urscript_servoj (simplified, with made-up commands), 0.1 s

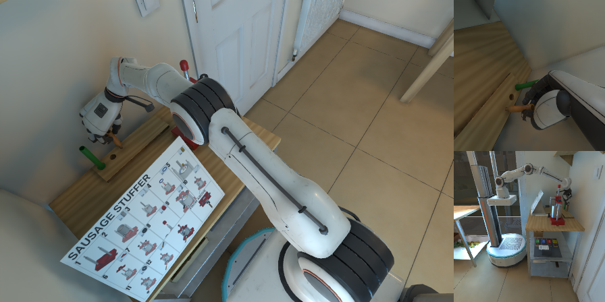R joints 7 66 49 29 68 -148, 869 44 882, 41 -1 -91, -1 100 -2, 11, tips 22 52 176, 34 84 177, 8 85 178, -14 60 80, -31 60 72. Torso joints 571. Base. Camera 162 152 1614, 36 -37 -86, -77 -63 -5
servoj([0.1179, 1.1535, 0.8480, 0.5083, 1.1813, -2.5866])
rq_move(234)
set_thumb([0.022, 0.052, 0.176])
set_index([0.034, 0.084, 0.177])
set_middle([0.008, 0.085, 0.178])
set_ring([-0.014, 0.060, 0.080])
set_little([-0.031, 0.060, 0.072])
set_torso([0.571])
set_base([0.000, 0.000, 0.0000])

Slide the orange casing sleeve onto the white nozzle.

servoj([0.1169, 1.1267, 0.8472, 0.4873, 1.2046, -2.5674])
rq_move(255)
set_thumb([0.022, 0.062, 0.172])
set_index([0.033, 0.079, 0.176])
set_middle([0.008, 0.078, 0.175])
set_ring([-0.015, 0.060, 0.079])
